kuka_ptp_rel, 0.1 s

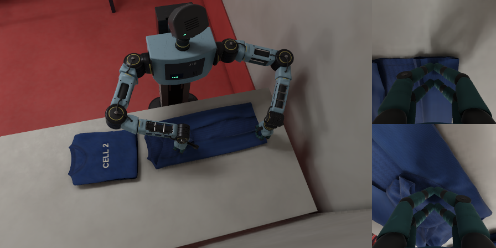R joints 91 32 -103 106 88 -78 113, 429 -77 48, 0 0 -100, 77 -63 0, 0, tips 19 -5 131, 19 7 132, -19 7 131, -19 -7 131. L joints 87 74 -100 101 -93 78 28, 451 380 36, 0 0 -100, 100 1 0, 0, tips 18 6 131, 19 -7 131, -19 -6 131, -19 7 131. Torso joints 645. Base. Camera 811 -208 1362, -36 13 -93, 23 97 5

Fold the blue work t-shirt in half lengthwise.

L: PTP_REL {A1 -0.10, A2 -0.09, A3 -0.01, A4 -0.04, A5 -0.05, A6 -0.09, A7 0.07}
